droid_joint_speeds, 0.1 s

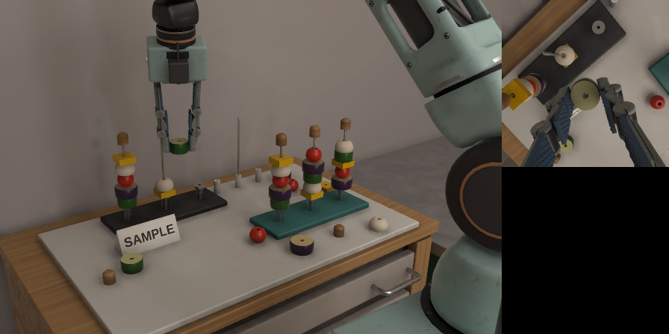R joints -15 34 -8 82 0 55 30, 629 74 188, 17 -6 -98, -37 -93 -1, 34. Torso joints 435. Base. Camera -242 476 517, 78 -50 -37, -54 -84 0

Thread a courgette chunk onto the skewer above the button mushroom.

[0.19, 0.00, 0.21, -0.24, 0.00, 0.17, -0.72, 0.79, 0.000, 0.000, 0.000, 0.00]
